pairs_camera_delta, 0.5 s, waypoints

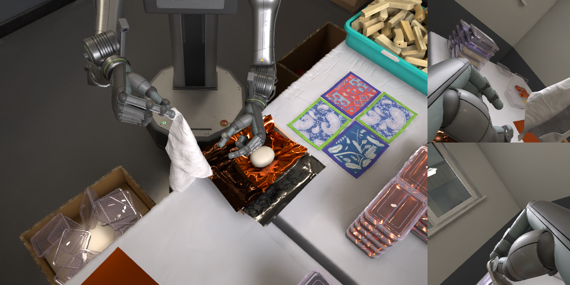R -96 -64 777, 90 44 1, -31 63 -71, 0, tips 13 48 149, 20 60 149, 7 54 74, -12 51 67, -26 50 60. L 42 17 1057, -79 60 -15, -60 -68 43, 16, tips 18 -32 148, 18 -79 149, 7 -52 89, -12 -48 79, -25 -46 71. Camera 1842, 2 -55 -84

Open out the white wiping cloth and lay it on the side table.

R: position x=+0 y=+0 z=+0 thumb thumb_x=+6 thumb_y=+18 thumb_z=-6 index index_x=+2 index_y=-15 index_z=-6 middle middle_x=+0 middle_y=+0 middle_z=+0 ring ring_x=-1 ring_y=+0 ring_z=+1 little little_x=+1 little_y=-1 little_z=+1 | L: position x=-83 y=+6 z=-27 rotation rx=+0.8 ry=+1.0 rz=+0.3 grip=-1 thumb thumb_x=+0 thumb_y=-1 thumb_z=+0 index index_x=+0 index_y=+0 index_z=+0 middle middle_x=+0 middle_y=+0 middle_z=+0 ring ring_x=+0 ring_y=+0 ring_z=+0 little little_x=+0 little_y=+0 little_z=-1
